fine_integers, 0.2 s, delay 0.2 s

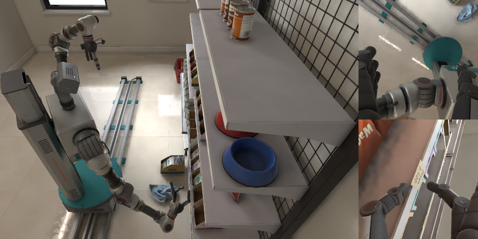R 483 -491 370, 77 30 56, -53 78 32, 28, tips 0 -24 144, 23 100 132, 0 22 146, -23 100 132. L 290 300 950, 0 0 -100, 0 -100 0, 126, tips 0 76 145, 23 -74 147, 0 -74 147, -23 -74 147. Base. Camera 52 -1088 1633, 40 63 -67, 85 -53 1
48330,-49062,37030,166,9992,7017,2842,0,-2414,14436,2303,9988,13160,0,2198,14629,-2303,9988,13161,28981,29984,94960,31406,7,10,12610,0,7573,14487,2303,-7404,14655,0,-7404,14655,-2303,-7405,14655,0,0,0

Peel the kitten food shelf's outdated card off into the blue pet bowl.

51169,-49058,38601,177,10035,7008,1934,0,-2014,14436,2303,10287,12870,0,1646,14630,-2303,10287,12870,28977,29988,94931,31404,5,9,12610,0,7573,14487,2303,-7404,14655,0,-7404,14655,-2303,-7405,14655,7,5,0
